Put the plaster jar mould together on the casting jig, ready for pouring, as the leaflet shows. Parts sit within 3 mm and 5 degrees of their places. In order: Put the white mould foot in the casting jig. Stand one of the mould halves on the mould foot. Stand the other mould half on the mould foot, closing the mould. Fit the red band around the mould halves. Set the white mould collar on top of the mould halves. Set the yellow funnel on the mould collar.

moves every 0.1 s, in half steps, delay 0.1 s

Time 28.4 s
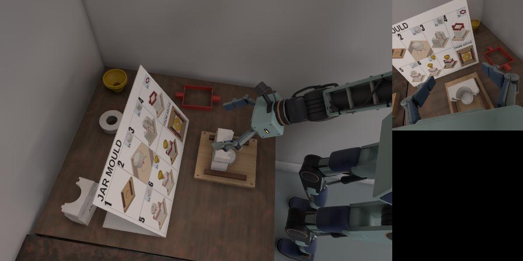C560 R520669359431569521529500596128e608549312

R457430517495510483500
R467446515496506486500
R472456510497504488500
R470454511495504489500
R464450512494504487500
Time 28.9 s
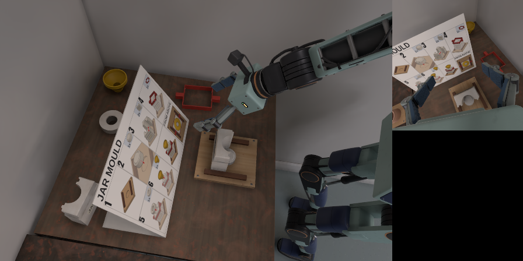C560 R511655363442578522535499594128e615541331

R456446515494504485500
R454460509494502485500
R454478509494500487500
R468494507495500493500
R486498504
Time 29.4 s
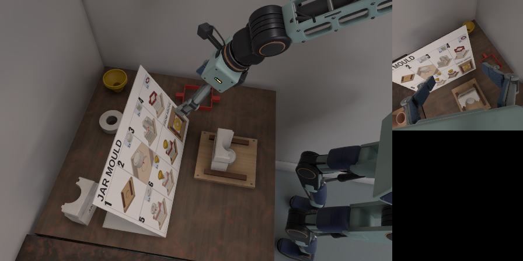C560 R499644367453586519538500593128e610544346

hold
hold
hold
B505502505
B516506516
